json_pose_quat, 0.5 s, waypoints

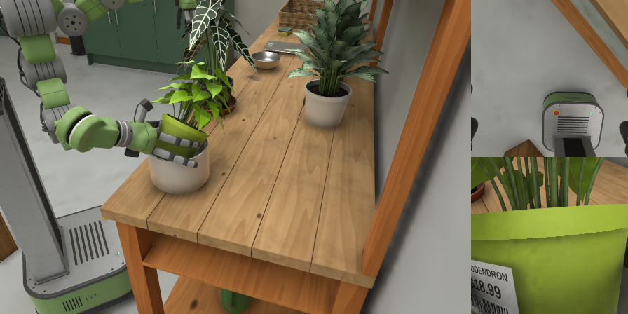R 345 -518 123, 86 21 -46, 24 -97 0, 115, tips 18 -68 150, 18 64 150, -18 103 128, -18 -103 128. L 652 189 194, 0 0 -100, 0 -100 0, 126, tips 18 74 147, 18 -74 147, -18 -74 147, -18 74 147. Camera 118 -1273 610, 38 73 -57, 89 -46 2
{"right": {"position": [0.345, -0.518, 0.123], "rotation": [0.064, -0.849, -0.103, -0.515], "gripper": 0.115, "thumb": [0.018, -0.068, 0.150], "index": [0.018, 0.064, 0.150], "middle": [-0.018, 0.103, 0.128], "ring": [-0.018, -0.103, 0.128]}, "left": {"position": [0.652, 0.189, 0.194], "rotation": [0.000, -1.000, 0.000, 0.000], "gripper": 0.126, "thumb": [0.018, 0.074, 0.147], "index": [0.018, -0.074, 0.147], "middle": [-0.018, -0.074, 0.147], "ring": [-0.018, 0.074, 0.147]}}

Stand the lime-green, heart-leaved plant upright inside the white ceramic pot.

{"right": {"position": [0.345, -0.517, 0.123], "gripper": 0.100, "thumb": [0.019, -0.046, 0.156], "index": [0.018, 0.043, 0.153], "ring": [-0.018, -0.102, 0.129]}, "left": {"position": [0.652, 0.190, 0.194]}}
